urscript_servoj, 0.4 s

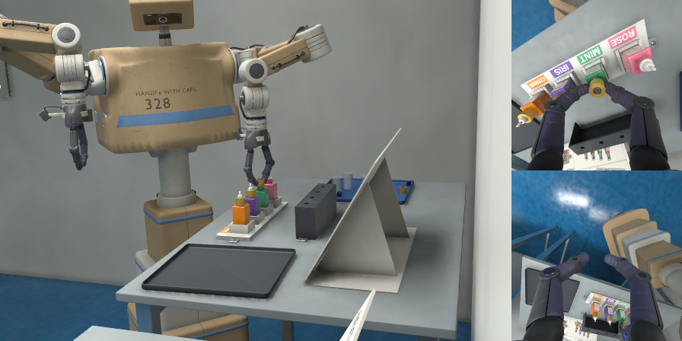R joints 140 54 -123 139 -75 25 14, 269 -327 1071, 0 0 -100, -92 40 0, 23, tips 0 -20 146, 0 20 146. L joints 105 18 -110 120 -70 5 122, 308 153 961, 0 1 -100, -36 93 1, 18, tips 0 18 145, 0 -16 146. Torso joints 556. Base. Camera 1822 -567 1357, -88 41 -21, 43 90 -5
servoj([2.4502, 0.9430, -2.1393, 2.4302, -1.3161, 0.4356, 0.2441]) # right
rq_move(208) # right
set_thumb([0.000, -0.020, 0.146]) # right
set_index([0.000, 0.020, 0.146]) # right
servoj([1.8409, 0.3080, -1.9166, 2.1004, -1.2236, 0.0813, 2.1320]) # left
rq_move(218) # left
set_thumb([0.000, 0.018, 0.145]) # left
set_index([0.000, -0.016, 0.146]) # left
set_torso([0.556])
set_base([0.000, 0.000, 0.0000])

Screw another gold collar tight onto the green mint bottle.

servoj([2.4508, 0.9429, -2.1390, 2.4299, -1.3164, 0.4368, 0.2439]) # right
rq_move(209) # right
servoj([1.8189, 0.3150, -1.9067, 2.0953, -1.2362, 0.0672, 2.6550]) # left
rq_move(248) # left
set_thumb([0.000, 0.004, 0.140]) # left
set_index([0.000, 0.004, 0.137]) # left
set_base([0.000, 0.000, -0.0002])
